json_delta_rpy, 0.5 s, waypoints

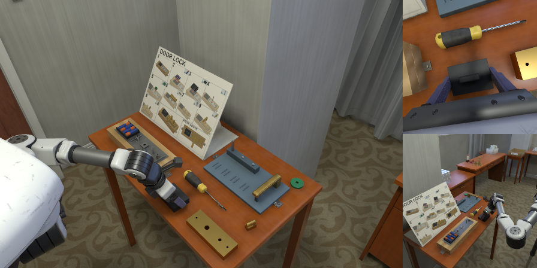R 615 -75 23, 37 -16 -92, -38 -93 0, 85. Base. Camera 79 -504 865, 65 38 -65, 48 -88 -4

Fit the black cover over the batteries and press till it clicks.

{"arm": {"position": {"x": 24.3, "y": 44.9, "z": 59.1}, "rotation": {"roll": 0.0, "pitch": 0.0, "yaw": 0.3}, "grip": 0.69}, "base": {"forward": 0.2, "left": 0.0, "turn_left": 0.0}}
